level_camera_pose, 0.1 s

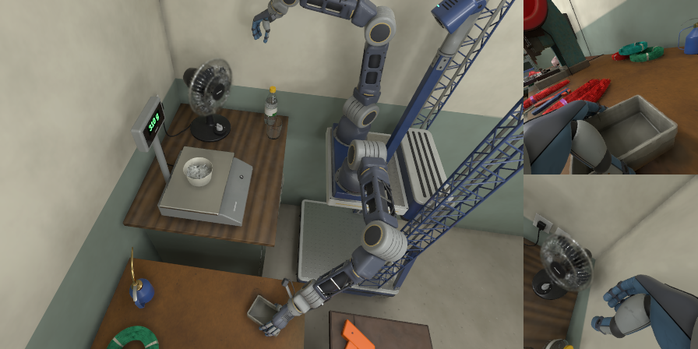R 24 552 1117, 0 100 0, -79 1 61, 27, tips 13 19 105, 18 59 105, 4 59 106, -10 59 102. L 87 1191 257, -46 85 24, 49 1 87, 81, tips 3 8 102, 18 -91 103, 2 -86 106, -12 -95 100. Camera 1946, 4 78 62, 100 -5 0
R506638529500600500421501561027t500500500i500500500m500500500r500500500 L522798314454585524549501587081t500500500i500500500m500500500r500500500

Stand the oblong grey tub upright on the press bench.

Rt500500499i500501500m500501500 L522798315454585526549500587081t496502499i500498499m500498500r500497498
